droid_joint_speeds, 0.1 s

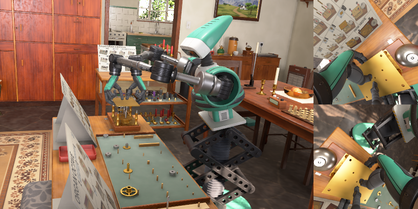R joints 124 35 -98 105 -66 82 57, 491 -43 147, 49 25 -83, -85 -6 -52, 36, tips 15 21 124, 24 72 125, 7 72 125, -10 41 66, -21 40 59. L joints 118 3 -97 60 -85 97 -115, 568 -28 147, -53 5 -84, -83 -23 51, 36, tips 15 -22 124, 24 -72 125, 6 -72 125, -10 -40 67, -21 -39 60. Torso joints 134. Base. Camera 603 1579 595, -15 -95 -27, -99 13 8

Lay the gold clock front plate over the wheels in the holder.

[0.01, -0.02, 0.01, -0.01, 0.01, 0.01, 0.01, 0.64, 0.000, 0.000, 0.000, 0.000, 0.000, 0.000, 0.000, 0.000, 0.000, 0.000, 0.000, 0.000, 0.000, 0.000, 0.000, 0.00, 0.00, 0.00, 0.00, 0.00, 0.00, 0.00, 0.64, 0.000, 0.000, 0.000, 0.000, 0.000, 0.000, 0.014, -0.009, 0.000, 0.000, 0.000, 0.000, 0.000, 0.000, 0.000, 0.000, 0.000, 0.000, 0.00]
